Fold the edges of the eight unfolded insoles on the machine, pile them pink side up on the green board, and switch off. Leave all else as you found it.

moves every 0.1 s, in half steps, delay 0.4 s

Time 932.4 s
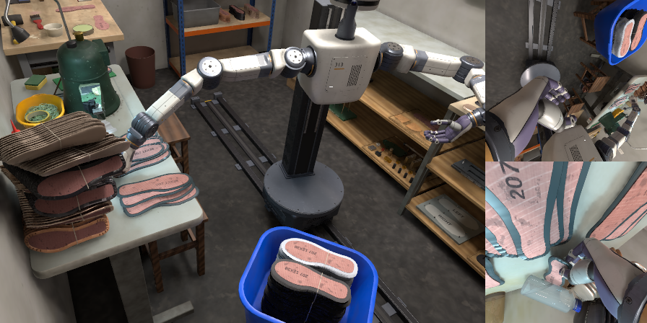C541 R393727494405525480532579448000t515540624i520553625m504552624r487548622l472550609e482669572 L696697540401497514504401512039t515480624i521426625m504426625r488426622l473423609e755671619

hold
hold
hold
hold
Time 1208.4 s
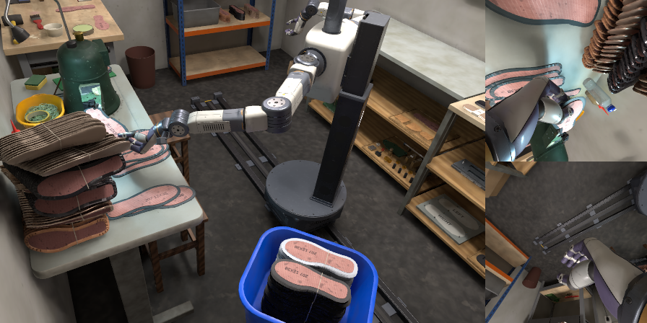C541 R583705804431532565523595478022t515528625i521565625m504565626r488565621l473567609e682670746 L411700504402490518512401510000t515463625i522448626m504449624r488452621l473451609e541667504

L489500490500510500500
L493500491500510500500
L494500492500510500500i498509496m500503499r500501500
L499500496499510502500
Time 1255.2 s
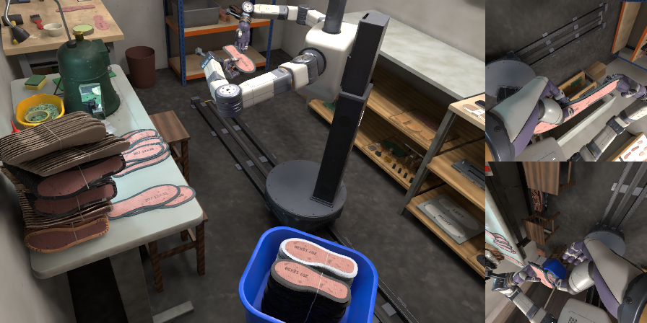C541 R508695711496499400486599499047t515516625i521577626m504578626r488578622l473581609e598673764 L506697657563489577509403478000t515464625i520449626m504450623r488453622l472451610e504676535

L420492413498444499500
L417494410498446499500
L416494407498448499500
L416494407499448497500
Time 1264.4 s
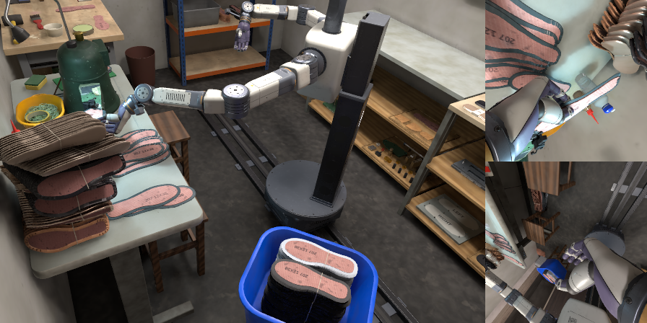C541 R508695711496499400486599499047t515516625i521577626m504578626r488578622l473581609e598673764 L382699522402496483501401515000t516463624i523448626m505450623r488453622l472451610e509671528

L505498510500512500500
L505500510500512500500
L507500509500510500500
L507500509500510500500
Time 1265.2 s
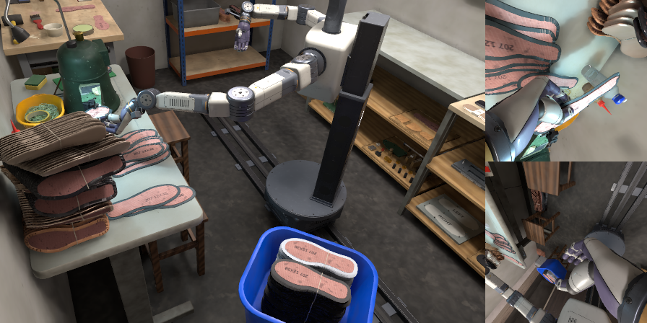C541 R508695711496499400486599499047t515516625i521577626m504578626r488578622l473581609e598673764 L383699526400496501504401515000t516463624i523448626m505450623r488454621l472451610e513671524

L504500508500518500500
L503500510500518500500
L505498510500516500500
L506500513500512500500
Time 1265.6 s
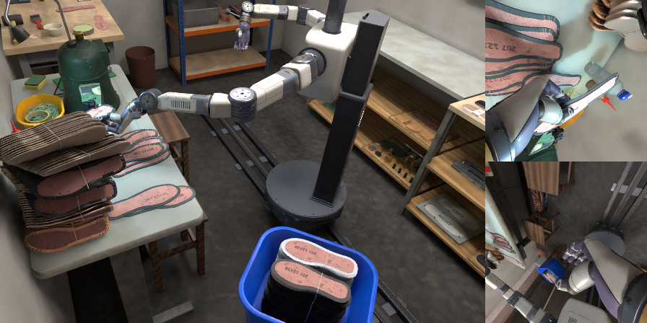C541 R508695711496499400486599499047t515516625i521577626m504578626r488578622l473581609e598673764 L385699528400496508505401514000t516463624i523448626m505450623r488454621l472451610e514671523

L507500509500510500500
L507500511500510500500
L506498506500508500500t500484494i498510496m500503499r500503498
L506498508500508500500
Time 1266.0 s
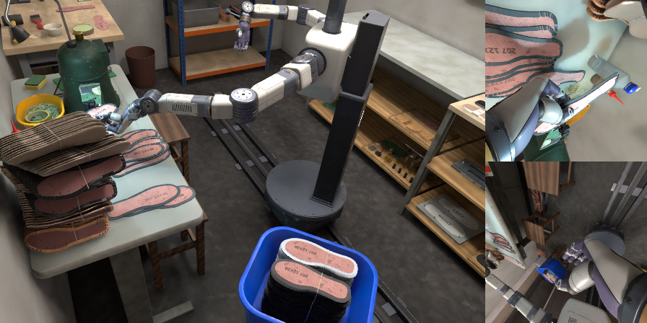C541 R508695711496499400486599499047t515516625i521577626m504578626r488578622l473581609e598673764 L385699530402496520507401514000t516463624i523448626m505450623r488454622l472451610e515671521

hold
L501500503
hold
hold
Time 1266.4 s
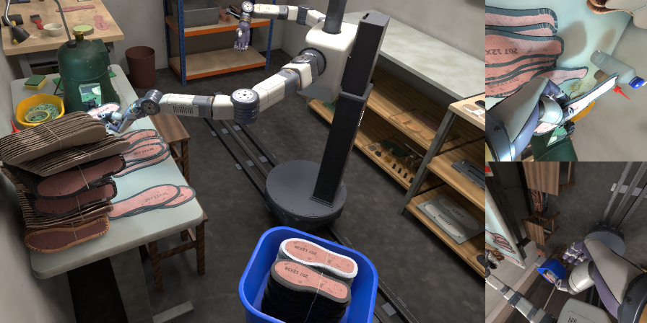C541 R508695711496499400486599499047t515516625i521577626m504578626r488578622l473581609e598673764 L387699532404496526508401513000t516463624i522448626m505450623r488454621l472451610e516671520

hold
hold
L501500498
hold
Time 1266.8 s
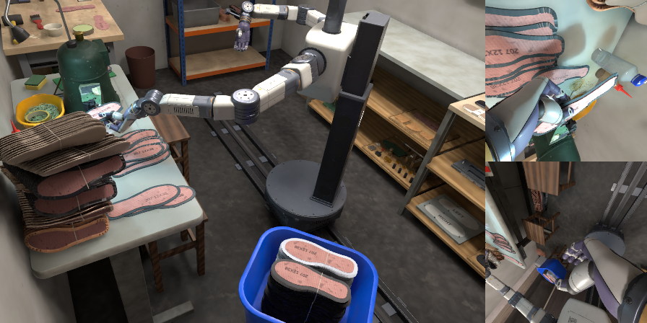C541 R508695711496499400486599499047t515516625i521577626m504578626r488578622l473581609e598673764 L387699533404496528508401513000t516463624i522448626m504450623r488453621l472451610e517671520

hold
hold
hold
L502498505501504498500
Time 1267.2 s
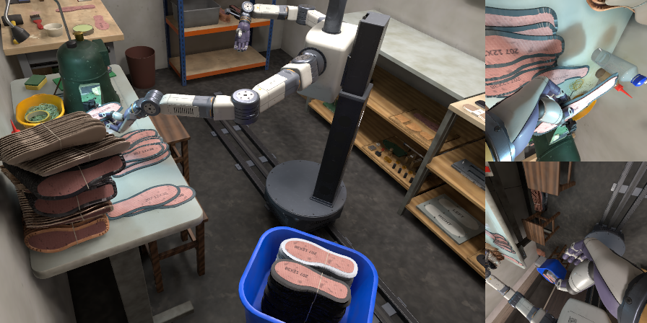C541 R508695711496499400486599499047t515516625i521577626m504578626r488578622l473581609e598673764 L387699533404496528508401513000t516463624i522448626m504450623r488454621l472451610e517671520

L507498511501508498500
L508498513500512500500
L509500516500512500500
L510500514500512500500
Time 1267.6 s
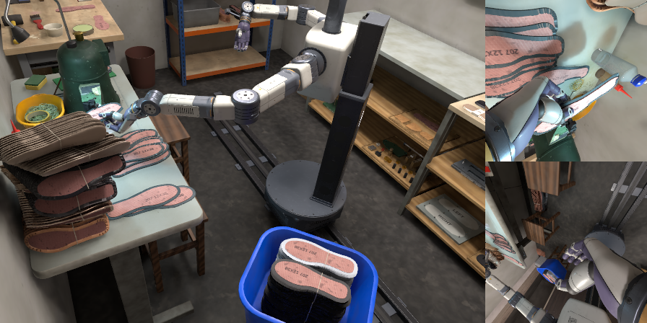C541 R508695711496499400486599499047t515516625i521577626m504578626r488578622l473581609e598673764 L387699533404496528508401513000t516463624i522448626m504450623r488453621l472451610e517671520

L510498514500512500500
L511498512500512500500
L510500514500512500500
L510500514500512500500
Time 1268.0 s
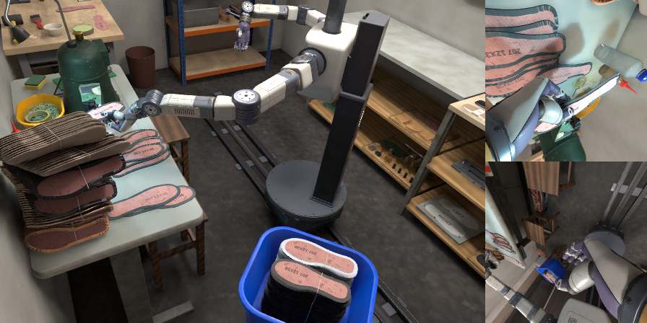C541 R508695711496499400486599499047t515516625i521577626m504578626r488578622l473581609e598673764 L389699536406497535508401513000t516463624i522448626m504450623r488454621l472451610e518671519

L510500514500512500500
L511500512500512500500
L512500513500512500500
L512500513500512500500
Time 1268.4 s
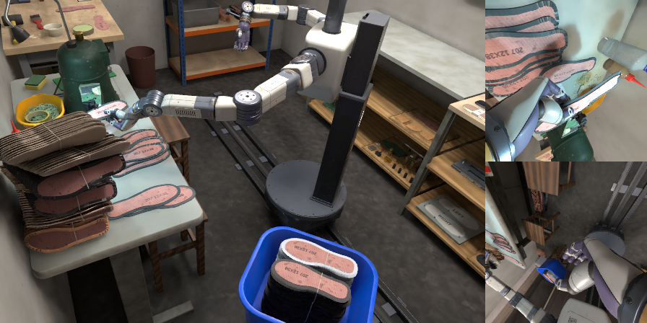C541 R508695711496499400486599499047t515516625i521577626m504578626r488578622l473581609e598673764 L390699538409497542509401512000t516463624i522448626m504450623r487453621l472451610e519671519

L513500511500514500500
L514500509500514500500
L514500507500514500500
L516500508500514500500
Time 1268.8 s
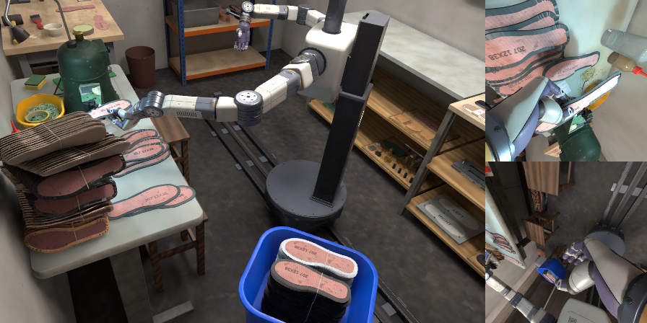C541 R508695711496499400486599499047t515516625i521577626m504578626r488578622l473581609e598673764 L393699542413497550510401511000t516463624i522448626m504450623r488454621l472451610e520671518

L516498508500512500500
L516500508500512500500
L516500508500510500500
L519500507500510500500
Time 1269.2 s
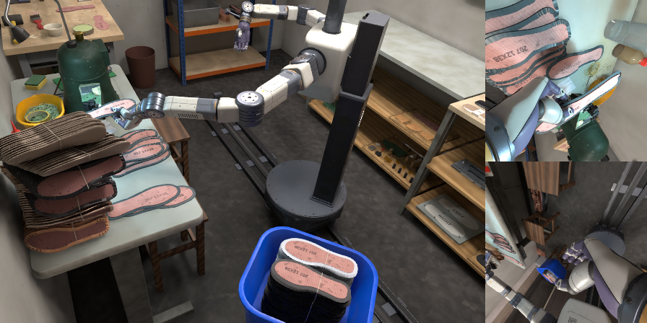C541 R508695711496499400486599499047t515516625i521577626m504578626r488578622l473581609e598673764 L396699544418497558511401510000t516463624i522448626m504450623r488454621l472451610e521671517

L520498505502508501500
L514500503500506500500
hold
hold
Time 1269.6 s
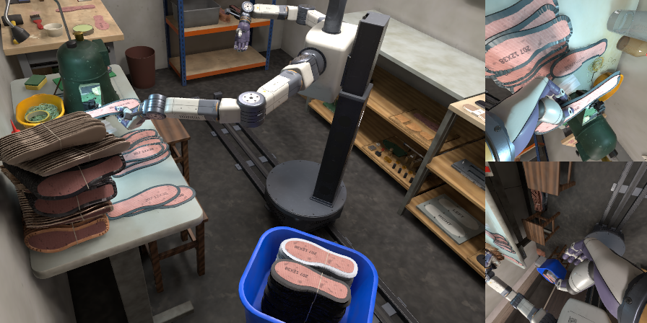C541 R508695711496499400486599499047t515516625i521577626m504578626r488578622l473581609e598673764 L399699545422497563512401510000t516463624i522448626m504450623r488454621l472451610e522670516

hold
hold
L518500496
R503500499 L539498492503500499500
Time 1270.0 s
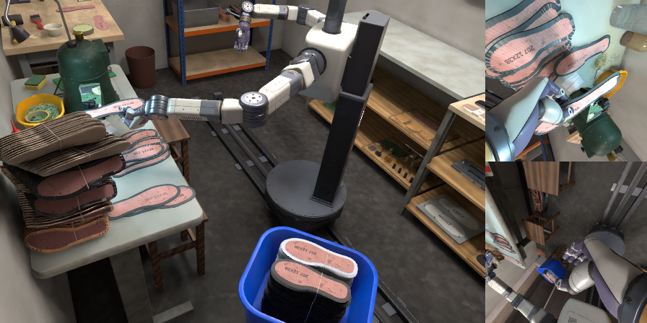C541 R508695711496499400486599499047t515516625i521577626m504578626r488578622l473581609e598673764 L401699546425497566513401509000t516463624i522448626m504450623r488454621l472451610e524670515

L558496493m500504497
L568492500
R503500499 L576490512
L581490522500502500500e569462467
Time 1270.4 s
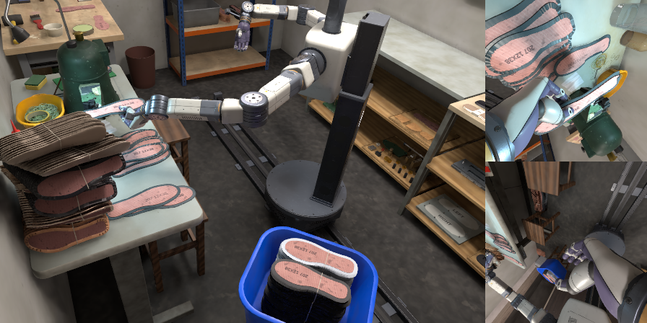C541 R508695711496499400486599499047t515516625i521577626m504578626r488578622l473581609e598673764 L402699546425496566513401509000t516463624i522448626m504450623r488454621l472451610e524669514

R503500499500502500500 L581490535500506500500e564470474
L578490550500514500500
R503500499 L573496576500526500500
L568498598500536500500
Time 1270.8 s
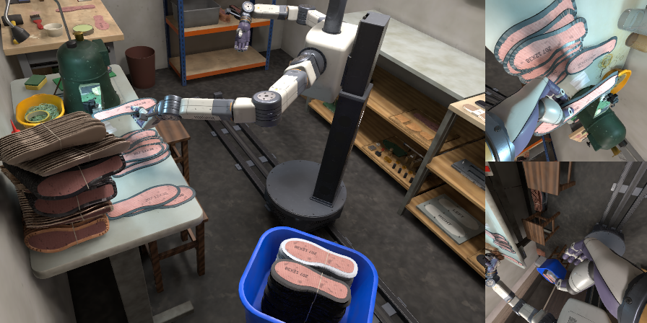C541 R509695711496499400486599499047t515516625i521577626m504578626r488578622l473581609e598673764 L415698546425496566512401508000t516463624i522448626m504451622r488454621l472451610e536662507

R501500498 L564500609500540500500
R503500499 L564498613500542500500
L568498615500544500500
R503500499 L569498611500544500500
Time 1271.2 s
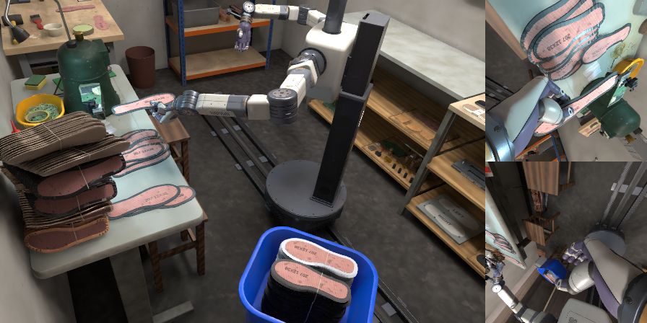C541 R509695711495499400486599499047t515516625i521577626m504578626r488578622l473581609e599673764 L433696559433496574513401507000t516463624i522448626m504451622r488454621l472451610e547657503

R501500498500502500500 L570500609500544500500
R503500499 L572500610500544500500t499483494i498511496r501502499
L574498609500544500500
R503500499 L578498610500546500500
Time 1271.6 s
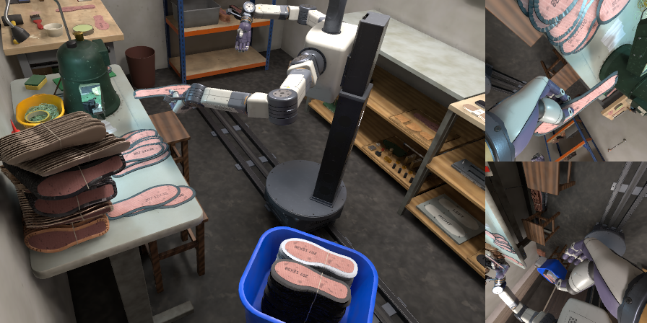C541 R510695710495499400486599499047t515516625i521577626m504578626r488578622l473581609e599673764 L445696579454496589514401503000t516463624i522448626m504451622r488454621l472451610e545658503

R503500499 L578498610502546501500r500501500
R503500499 L578500610502546501500
L578500605500546500500
R503500499499502502500 L580500606500550500500e427532545
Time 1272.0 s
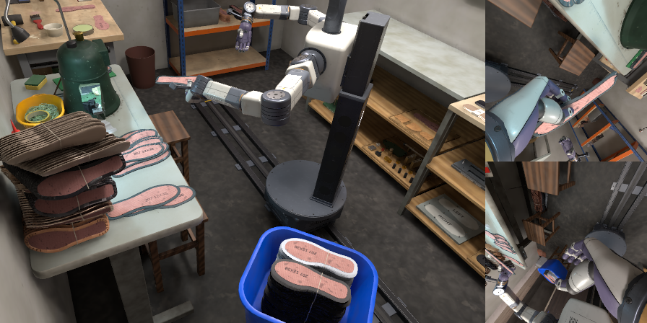C541 R510695710494499400486599499047t515516625i521577626m504578626r488578622l473581609e600673765 L463696604485497599515401499000t516463624i521448626m504451622r488454621l472451610e538662506

L579498608500552500500
R503500499 L578498610500552500500
L578500610500554500500
R503500499 L576498609500556500500
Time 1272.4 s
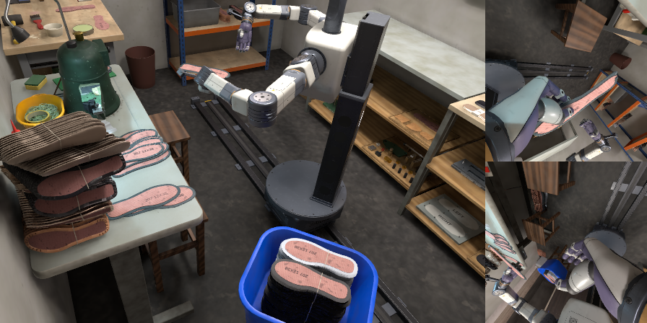C541 R510695710494499400486599499047t515516625i521577626m504578626r488578622l473581609e600673765 L478696623514496599514401494000t516463624i521448626m504451622r488454621l472451610e529667511

L573498608500558500500
L566498603500554500500e423526630
L544500568500536500500e453510587
L518500527e482504538
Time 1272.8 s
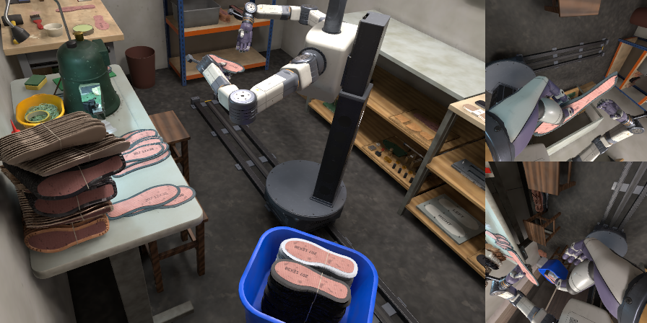C541 R511695710493498400485599499047t515516625i521577626m504578626r488578622l473581609e602673765 L498696647552496585510401489000t516463624i521448626m504451622r488454621l472451610e508676530

Le499500504
R501498496
hold
Lm500503498
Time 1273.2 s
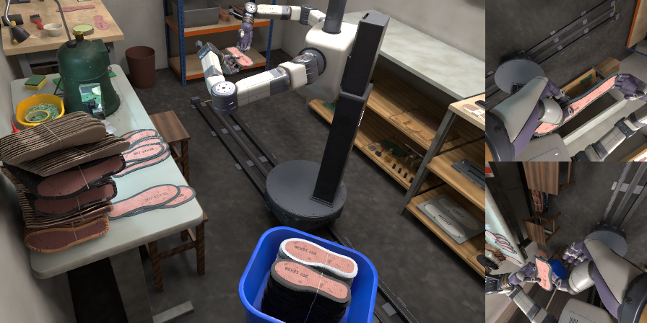C541 R511695710493498400485599499047t515516625i521577626m504578626r488578622l473581609e602673765 L510696664576496565506401487000t516463624i521448626m504451622r488454621l472451610e498679548

hold
hold
R501498498
R502498501
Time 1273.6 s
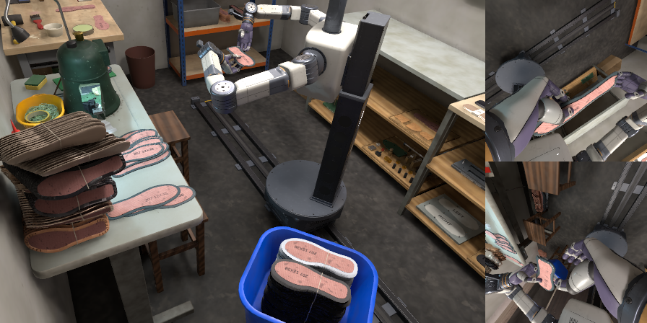C541 R511695709493498400485599499047t515516625i521577626m504578626r488578622l473581609e602673765 L510695663576496565506401487000t516463624i521448626m504451622r488454621l472451610e498679548

hold
hold
hold
hold
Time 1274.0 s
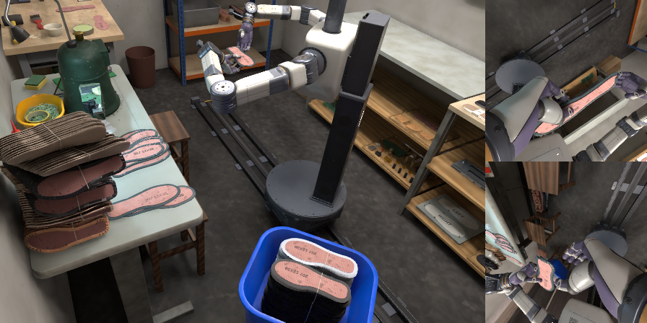C541 R511695709493498400485599499047t515516625i521577626m504578626r488578622l473581609e602673765 L509695663576496565506401487000t516463624i521448626m504450622r488454621l472451610e498679548

hold
hold
hold
hold
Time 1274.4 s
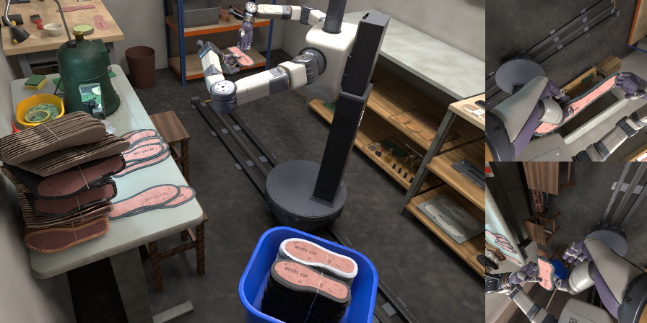C541 R511695709493498400485599499047t515516625i521577626m504578626r488578622l473581609e602673765 L509695663576496565506401487000t516463624i521448626m504450622r488454621l472451610e498679548

hold
hold
hold
hold
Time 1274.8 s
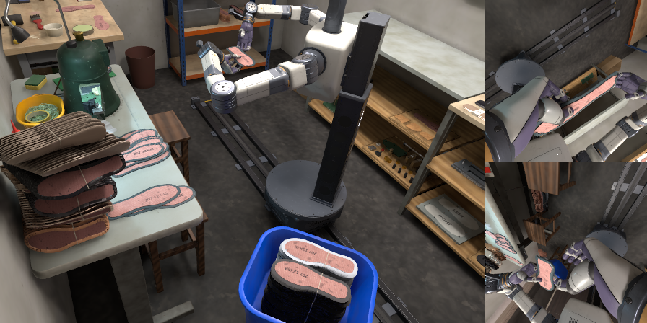C541 R511695710493498400485599499047t515516625i521577626m504578626r488578622l473581609e602673765 L509695663576496565506401487000t516463624i521448626m504450622r488454621l472451610e498679548

hold
hold
hold
R486506491498494489500t500507500i500494500m500494500r500495500l500495500 Lt498484494i499512495m501503499
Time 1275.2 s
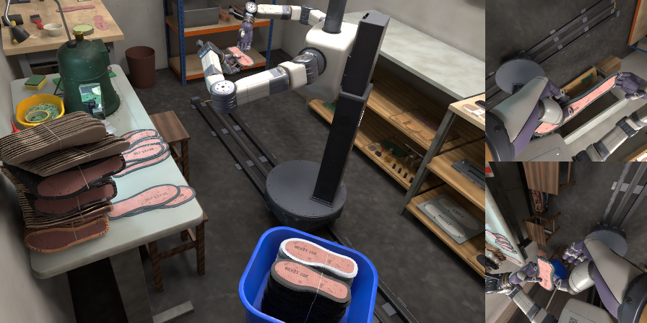C541 R511695710493498400485599499047t515516625i521577626m504578626r488578622l473581609e602673765 L509695663576496565506401487000t516463624i521448626m504450622r488454621l472451610e498679548

R476512479495488479500
R475512464494488481500t500506500i500493500m500494500r500495500l500495500
R482506454496492488500t500505500i500493500m500494500r500495500l500495500e461500484
R494500451t500505500i500493500m500494500r500495500l500495500e475494491
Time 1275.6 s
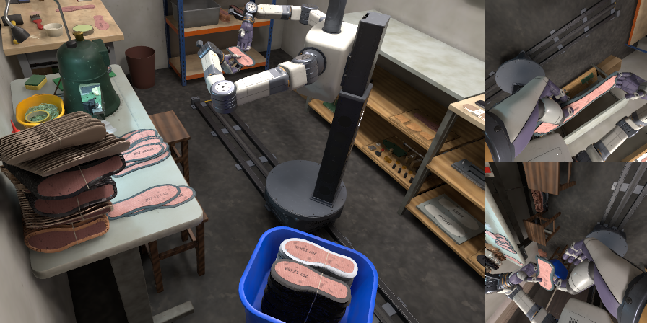C541 R511695709493498400486599499046t515516625i521577626m504578626r488578622l473580609e600673765 L510695663576496565507401487000t516463624i521448626m504450622r488454621l472451610e498679548

R500496451i500493500m500494500r500495500l500495500
R501498456t500505500i500493500m500494500r500495500l500495500
R501498462t500505500i500493500m500494500r500495500l500495500
R500500477t500505499i500493499m500494499r500495500l500495500
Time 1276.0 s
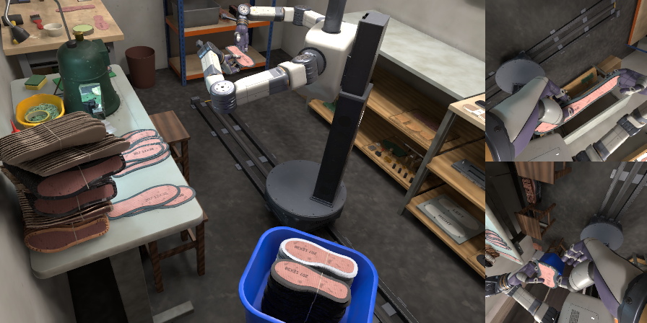C541 R507697702500495400497600495029t515524625i521568626m504569626r488571622l473573609e591673761 L509696663576496565506401487000t516463624i522448626m504450623r488453622l472451610e498679548

Rt500505499i500493499m500494499r500495500l500495500
Rt500505500i500494500m500494500r500495500l500495500
Ri500495500m500495500r500495500l500495500
Rt500503500m500495500r500495500l500495500
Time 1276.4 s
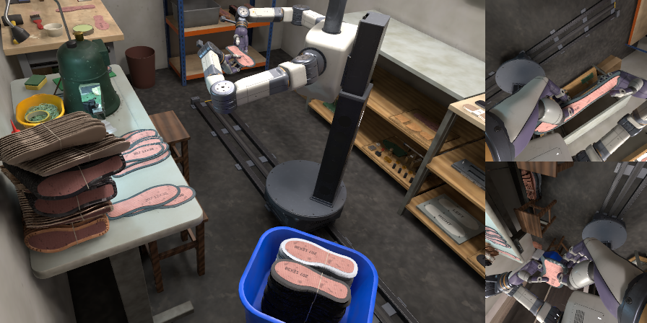C541 R507696694500495400498600495017t515529625i521560626m504562626r488565622l473568609e590673761 L509695663576496565506401487000t516463624i522448626m504450623r488453622l472451610e498679548

Rt500501500m500498500r500494500l500494500
Rt500505498i500496498m501499499r500490500l500490500
Rt501510497i499494498m501499499
Rt501514495i499492497m500498498
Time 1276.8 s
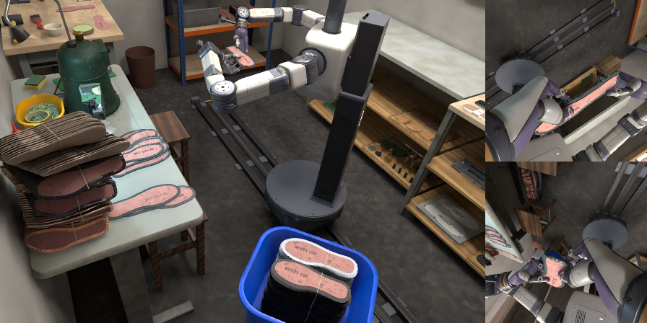C541 R507696693500495400498600495004t515535625i521552626m504554625r488558622l473560609e590673761 L509696663576496565506401487000t516463624i522448626m504450623r488453622l472451610e498679548

Rt501512496m500498499
Rt501512496i499491497m500497499r500499500l500499500
hold
hold
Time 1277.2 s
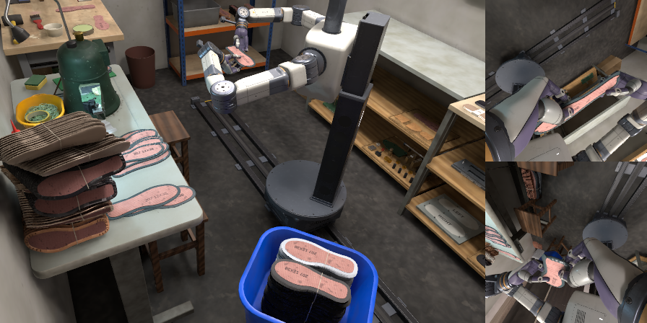C541 R507696693500495400498600495001t515536624i521552625m504553625r487549622l472551609e590673761 L509695663576496565506401487000t516463624i522448626m504450623r488453622l472451610e498679548

hold
hold
hold
Lt499483494r501503498
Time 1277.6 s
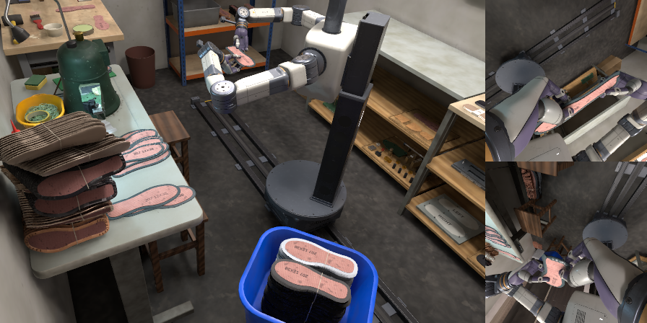C541 R507696693500495400498600495000t515537624i521551626m504552625r488547622l472549609e590673761 L510695663576496565507401487000t516463624i522448626m504450623r488453622l472451610e498679548

hold
Lt499491497i498506498m500501499r500502499
Lt500499500i500501500m500501500r499500500
Lt500502500i500498500m500498500r500498500l500498500
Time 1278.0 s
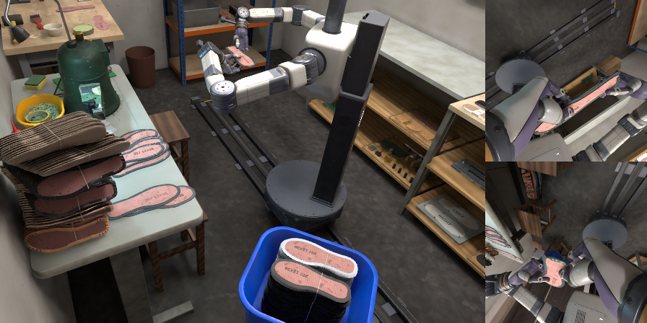C541 R507696693500495400498600495000t515537624i521551626m504552625r488547622l472549609e590673761 L510695663576496565507401487000t516463624i522449626m504450623r488453622l472451610e498679548

Lt500504500i501494501m500496500r500496500l500496500
Lt500508499i501487499m500490500r500487500l500490500
Lt499520499i501475498m500483501r499477501l499476500
Lt500513500i499481499r500481501l500480500
